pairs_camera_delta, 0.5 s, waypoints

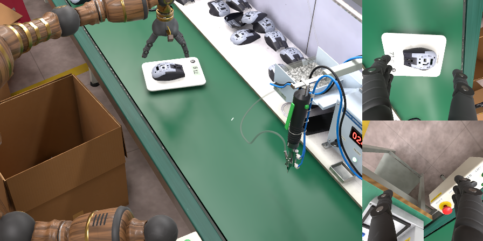R -45 416 1415, 0 73 68, 32 -64 69, 126, tips 0 -75 145, 23 74 147, 0 74 147, -23 74 147. L -56 -246 2056, -1 73 68, -99 10 -12, 126, tips 0 76 145, 23 -74 146, 0 -74 147, -23 -74 147. Camera 1353, 0 -73 -68

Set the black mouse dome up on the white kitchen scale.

R: position x=+0 y=-1 z=+1 rotation rx=+0.0 ry=-0.1 rz=-0.1 | L: position x=-1 y=-1 z=+1 rotation rx=+0.0 ry=+0.0 rz=-0.1 thumb thumb_x=+0 thumb_y=-1 thumb_z=+0 index index_x=+0 index_y=+0 index_z=+0 middle middle_x=+0 middle_y=+0 middle_z=+0 ring ring_x=+0 ring_y=+1 ring_z=+0
